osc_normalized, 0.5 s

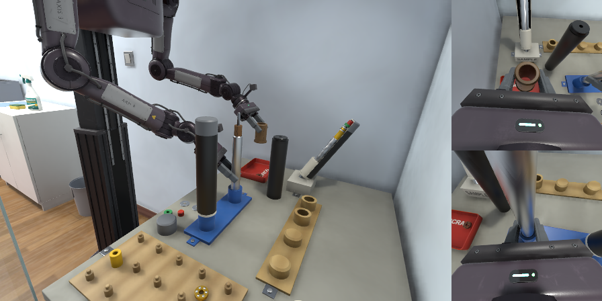R 463 -58 95, 78 2 -62, 3 -100 0, 29. L 502 198 199, 73 -25 -64, -32 -95 0, 46. Base. Camera 617 -699 420, -27 90 -34, 96 29 3

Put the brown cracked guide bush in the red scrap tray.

[0.000, 0.000, 0.000, 0.000, 0.000, 0.000, 1.00, 0.050, 0.206, -0.653, -0.006, -0.001, 0.113, 0.35, 0.000, 0.000, 0.000]
